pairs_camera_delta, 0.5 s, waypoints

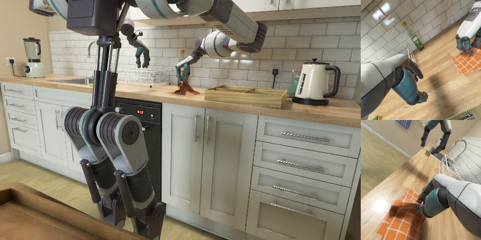R 15 -249 1513, -3 97 25, -87 -15 46, 0, tips 21 45 154, 30 65 155, 6 62 155. L -249 -361 1533, -3 97 26, -47 21 -86, 45, tips 21 -25 153, 30 -91 155, 6 -90 154. Base. Camera 1128, 3 -97 -25

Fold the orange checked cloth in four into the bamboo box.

R: position x=+4 y=-24 z=-16 thumb thumb_x=+4 thumb_y=+30 thumb_z=-12 index index_x=-2 index_y=-18 index_z=-8 middle middle_x=+1 middle_y=-11 middle_z=-6 | L: position x=+0 y=+0 z=+0 rotation rx=-0.3 ry=+0.0 rz=+0.1 grip=-1 thumb thumb_x=+0 thumb_y=+0 thumb_z=+0 index index_x=+0 index_y=+0 index_z=+0 middle middle_x=+0 middle_y=+0 middle_z=+0 | base forward=+0 left=+0 turn_left=+0.0
